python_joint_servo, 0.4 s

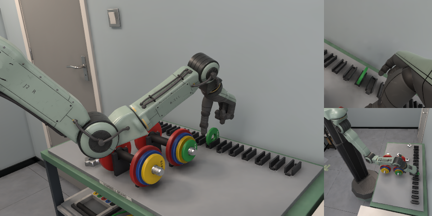R joints -15 32 85 20 -85 -14, 695 260 132, -11 12 -99, 81 59 -1, 57, tips 19 4 149, 20 108 150, 8 52 90, -13 49 79. Torso joints 668. Base. Camera 387 -696 554, 13 93 -33, 98 -17 -8
arm.servo_j([-0.255, 0.558, 1.479, 0.347, -1.480, -0.252])
arm.gripper.move(0.057)
arm.move_thumb(0.019, 0.004, 0.149)
arm.move_index(0.020, 0.108, 0.150)
arm.move_middle(0.008, 0.052, 0.090)
arm.move_ring(-0.013, 0.049, 0.079)
torso.move(0.668)
base.move(0.000, 0.000, 0.000)

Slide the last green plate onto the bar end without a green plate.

arm.servo_j([-0.368, 0.614, 1.259, 0.267, -1.275, -0.210])
arm.gripper.move(0.058)
arm.move_index(0.019, 0.108, 0.150)
arm.move_ring(-0.013, 0.048, 0.079)
